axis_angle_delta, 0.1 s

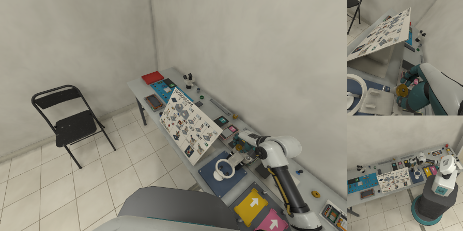R 405 -299 185, 3 0 -100, 91 42 3, 31, tips 14 21 125, 24 67 126, 6 67 126, -10 43 56, -22 42 51. Base. Camera 67 3 783, 65 7 -76, 10 -99 0

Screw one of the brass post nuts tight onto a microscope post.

position: 0.7 0.6 0.0; rotation: -0.05 1.00 -0.01 0.9; gripper: 5.6; thumb: 0.1 -1.3 0.0; index: 0.0 1.3 0.0; middle: 0.0 1.4 -0.1; ring: 0.0 -0.1 0.4; little: 0.0 -0.2 0.4
base: 0.0 0.0 0.0
